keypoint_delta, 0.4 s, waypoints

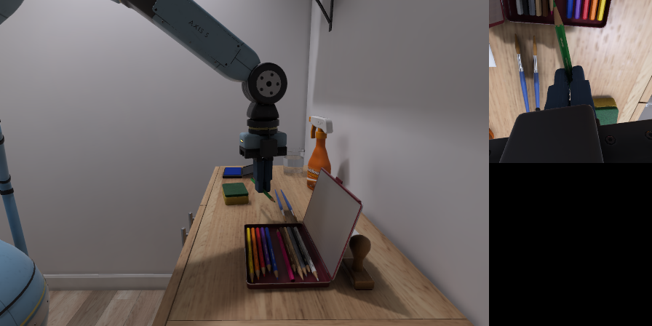R 40 204 571, 0 100 0, -96 0 -28, 7. Camera 292, 0 25 97, 100 1 0

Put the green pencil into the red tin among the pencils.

R507516391495500491506500505
